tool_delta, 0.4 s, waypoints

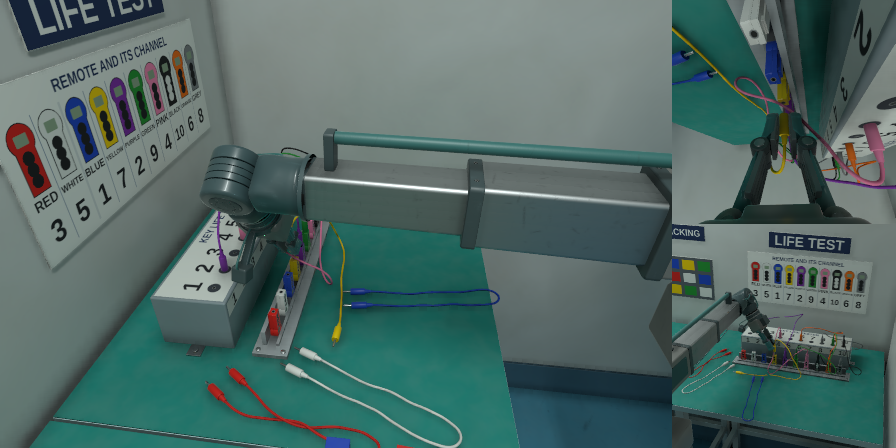R -98 441 639, 19 82 54, -95 1 32, 10. Base. Camera 538, -2 53 85, 100 4 0

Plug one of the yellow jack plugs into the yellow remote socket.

R515500491500500500491 B500500500
